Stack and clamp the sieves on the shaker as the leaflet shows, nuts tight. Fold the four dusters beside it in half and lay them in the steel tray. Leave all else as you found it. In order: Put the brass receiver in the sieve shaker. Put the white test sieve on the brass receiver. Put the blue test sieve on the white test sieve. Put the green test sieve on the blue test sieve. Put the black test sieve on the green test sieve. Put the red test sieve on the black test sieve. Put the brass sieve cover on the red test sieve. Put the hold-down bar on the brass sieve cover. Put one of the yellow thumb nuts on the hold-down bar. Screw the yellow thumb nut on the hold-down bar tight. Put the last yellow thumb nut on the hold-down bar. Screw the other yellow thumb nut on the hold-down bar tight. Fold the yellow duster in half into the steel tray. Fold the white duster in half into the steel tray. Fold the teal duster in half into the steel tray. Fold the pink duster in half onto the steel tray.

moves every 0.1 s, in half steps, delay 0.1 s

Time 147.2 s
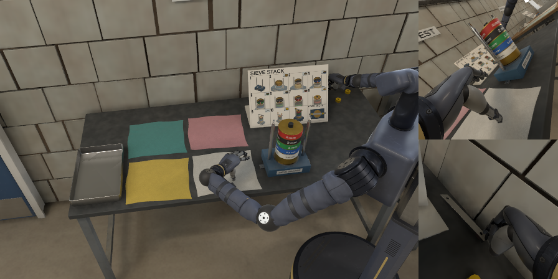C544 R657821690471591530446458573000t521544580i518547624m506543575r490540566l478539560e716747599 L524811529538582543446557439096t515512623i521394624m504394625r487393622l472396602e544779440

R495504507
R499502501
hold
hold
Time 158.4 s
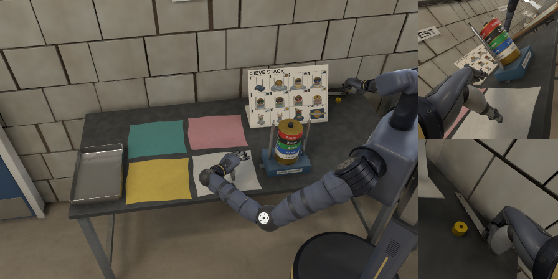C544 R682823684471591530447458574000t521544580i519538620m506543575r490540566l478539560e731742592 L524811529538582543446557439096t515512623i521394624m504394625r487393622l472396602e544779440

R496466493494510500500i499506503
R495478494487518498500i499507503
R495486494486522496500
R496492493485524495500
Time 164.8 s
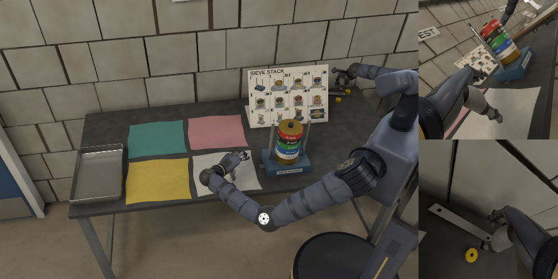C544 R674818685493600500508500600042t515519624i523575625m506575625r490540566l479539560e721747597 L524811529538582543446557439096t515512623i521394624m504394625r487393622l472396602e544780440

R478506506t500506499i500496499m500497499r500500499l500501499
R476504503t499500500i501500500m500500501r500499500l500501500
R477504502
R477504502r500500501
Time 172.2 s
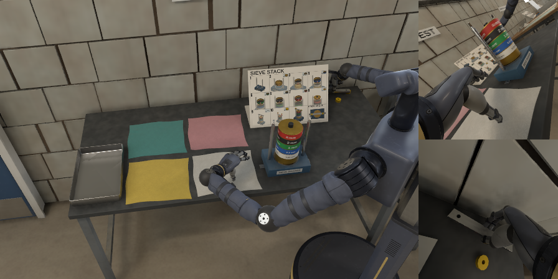C544 R668820687497600498509503600020t514530626i523565626m506566626r490543556l478542551e713750599 L524811529538582543446557439096t515512623i521394624m504394625r487393622l472396602e544780440

R555492502
R558492499
R555490486
R547488471503500500500
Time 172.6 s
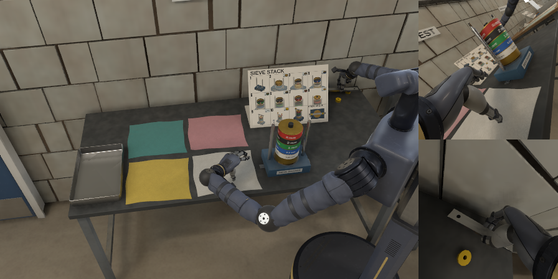C544 R681819686497600498509502600020t514531626i523566626m506566626r490543556l478542551e721747597 L524811529538582543446557439096t515512623i521394624m504394625r487393622l472396602e544780440

R535486455506500500500t504531488i498485495m499486493
R523486445
R516486440504500499500
R513486440504500499500
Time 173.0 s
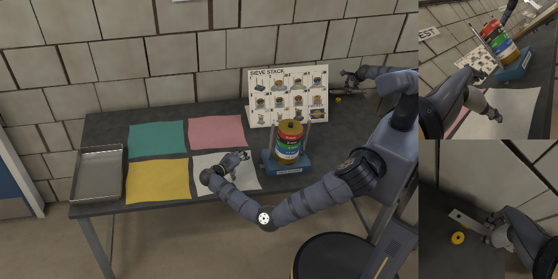C544 R687817675498600502509498600020t515530626i523565626m506565625r490543556l478542551e733738591 L524811529538582543446558439096t515512623i521394624m504394625r487393622l472396602e544780440

R510488440503498500500
R505490439500496500500
R502492436499494501500
R501492438499492501500
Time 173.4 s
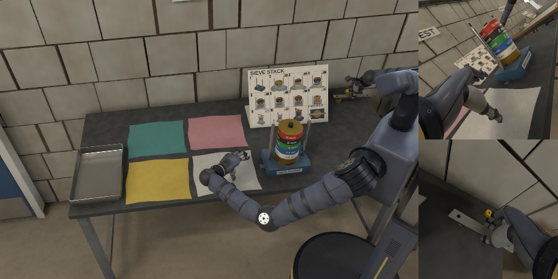C544 R688815662497600503506497600020t515530626i523565626m505565625r490543556l478542551e740729587 L524811529538582543446557439096t515512623i521394624m504394625r487393622l472396602e544780440

R499492439500492500500
R499492439499494499500
R500492446499494499500
R501492453500494500500
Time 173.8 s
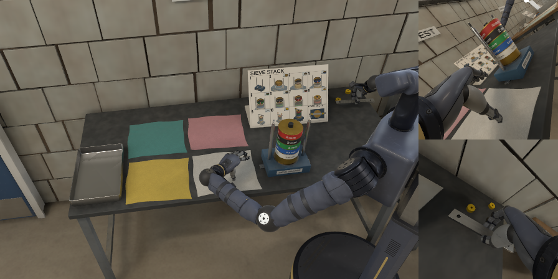C544 R688814649498600503501497600020t515530626i523565626m505565625r490543556l478542551e744722583 L524811529538582543446558439096t515512623i521394624m504394625r487393622l472396602e544780440

R499494463
R499496474499498501500
R499498487
hold
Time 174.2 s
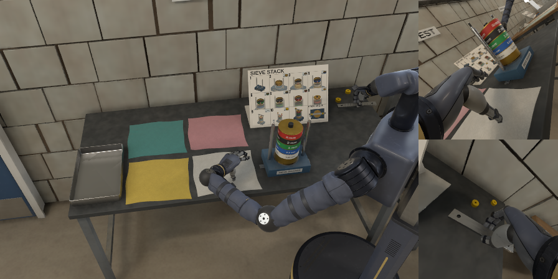C544 R688813643497600503499497600020t515530626i523565626m505565625r490543556l478542551e745719581 L524811529538582543446557439096t515512623i521394624m504394625r487393622l472396602e544780440

hold
R501496499
Re499494501 Le501494501
R500492500 L500494500
R500484500t502531488i499485495m500487495e500486500 L500488500e501486501
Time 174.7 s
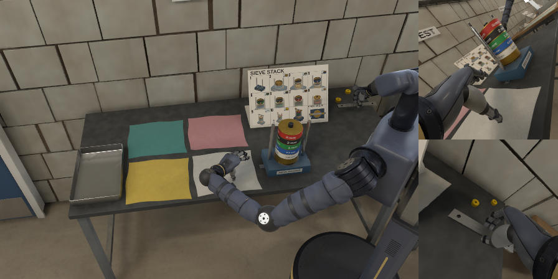C544 R688813643497600502499498600020t515530626i523565626m505565625r490543556l478542551e745718581 L524810529538582543446557439096t515512623i521394624m504394625r487393622l472396602e544779440

R500474500e500478500 L499478499e500478500
R500466500e500468500 L500468497e500468500
R500460497e500462500 L500462497e500462500
R500452497t504526489i499492497e501456499 L500454500e499458499
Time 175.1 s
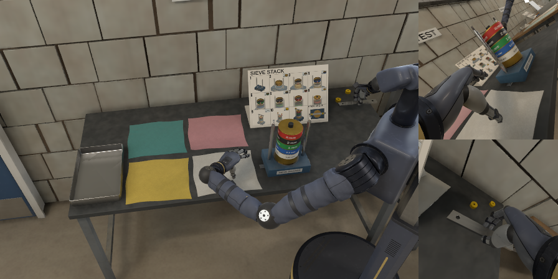C544 R688809643497600502499498600010t514536624i523560624m506563625r490543556l478542551e745714581 L524806529538582543446558439096t515512623i521394624m504394625r487393622l472396602e544775440

R501452499t503512494e501456499 L500450500e497458497
R500456500t500489504i501504502m501503503r500498507l501498506e501458499 L500452500e499460499
R500460500t500491505i500502502m501501503r500497510l501497508e500460500 L500458500e500460500
R500460500t500493504i500501502e499460501 L500462500e500460500
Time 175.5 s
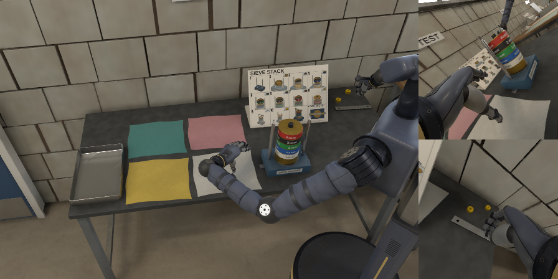C544 R688797643497600503499497600000t515547621i524558624m506558624r490542559l479540554e745701581 L524794529538582543446557439096t515512623i521394624m504394625r487393622l472396602e544763440

R500502500t500499502i500498501m500497501e499500501 L500502500e501498501
Ri500496500m500495500e500520500 Le500520500
Ri500495500m500495500
Ri500495500m500495500
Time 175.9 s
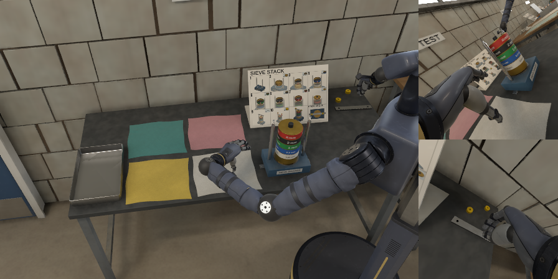C544 R688796643497600503499497600000t515543624i524556625m506555625r490540566l479539559e745702581 L524794529538582543446558439096t515512623i521394624m504394625r487393622l472396602e543763440

Ri500495500m500496500
Rt501505498i500498499m500498499
R500504503t500501499i500503500m500502499
R500512508t500488500i501513501m500513500
